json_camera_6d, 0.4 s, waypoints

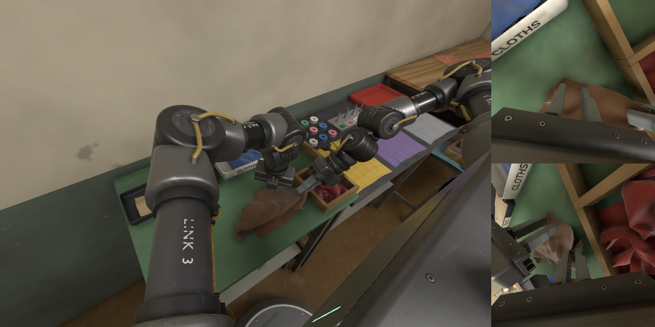R 181 84 698, -61 64 47, 74 24 63, 9. L 85 80 733, 1 53 85, 96 22 -14, 26. Base. Camera 615, 5 -67 -74
{"right": {"position": [0.181, 0.084, 0.698], "rotation": [-0.288, -0.732, 0.618, 0.737, 0.243, 0.631], "gripper": 0.009}, "left": {"position": [0.085, 0.080, 0.733], "rotation": [0.263, -0.817, 0.512, 0.965, 0.220, -0.145], "gripper": 0.026}, "base": [0.000, 0.000, 0.000]}

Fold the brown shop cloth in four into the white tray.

{"right": {"position": [0.180, 0.083, 0.698], "rotation": [-0.293, -0.727, 0.621, 0.735, 0.244, 0.633], "gripper": 0.005}, "left": {"position": [0.094, 0.084, 0.732], "rotation": [0.263, -0.818, 0.511, 0.965, 0.219, -0.145], "gripper": 0.033}, "base": [-0.001, 0.000, 0.000]}
